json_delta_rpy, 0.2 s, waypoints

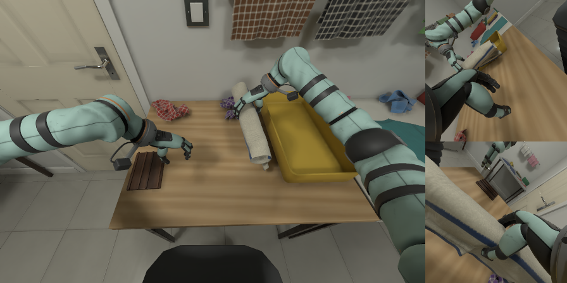R 584 -129 157, 0 -1 -100, -3 100 -1, 51, tips 13 10 104, 18 73 105, 4 74 105. L 393 103 161, 0 0 -100, -34 94 0, 43, tips 13 -11 105, 18 -67 106, 3 -67 106. Base. Head 0 43. Camera 153 0 542, 62 0 -78, 0 -100 0

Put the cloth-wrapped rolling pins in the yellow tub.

{"right": {"position": {"x": -0.2, "y": 0.2, "z": 0.8}, "grip": 0.44, "thumb": {"thumb_x": 1.0, "thumb_y": 19.9, "thumb_z": -2.9}, "index": {"index_x": -0.3, "index_y": -14.4, "index_z": -0.9}, "middle": {"middle_x": -0.1, "middle_y": -7.7, "middle_z": -0.9}}, "left": {"position": {"x": -0.2, "y": 0.1, "z": 0.1}, "thumb": {"thumb_x": 0.2, "thumb_y": -0.1, "thumb_z": 0.0}, "index": {"index_x": 0.0, "index_y": -0.2, "index_z": 0.0}, "middle": {"middle_x": 0.0, "middle_y": -0.1, "middle_z": 0.0}}, "base": {"forward": 0.1, "left": 0.1, "turn_left": 0.0}}
